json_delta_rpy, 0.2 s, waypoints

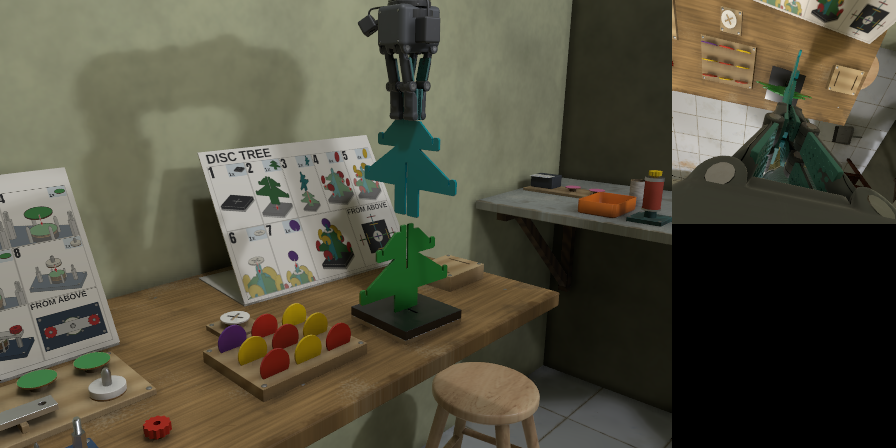R 580 260 353, -1 1 -100, 7 -100 -1, 3. Camera -110 862 411, 80 -54 -25, -56 -83 -2

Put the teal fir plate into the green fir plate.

{"arm": {"position": {"x": 0.7, "y": -1.0, "z": -1.3}, "grip": 0.00}}
